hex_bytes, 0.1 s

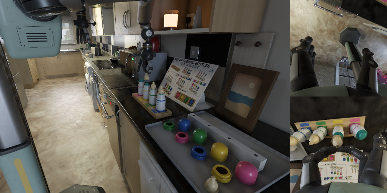R 11 216 942, -1 100 0, -41 0 91, 5, tips 0 -14 129, 23 91 138, 0 9 130, -23 96 135. L -411 31 1103, 0 100 1, 63 1 -77, 126, tips 0 76 145, 23 -74 147, 0 -74 147, -23 -74 147. Base. Camera 1331, 0 37 93, 100 0 0

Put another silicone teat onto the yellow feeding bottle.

7E380784A7B782B7FFFFF8008008008008008008008008008008008007FF7FB801800800800000800800800800800800800800800800800800800800800
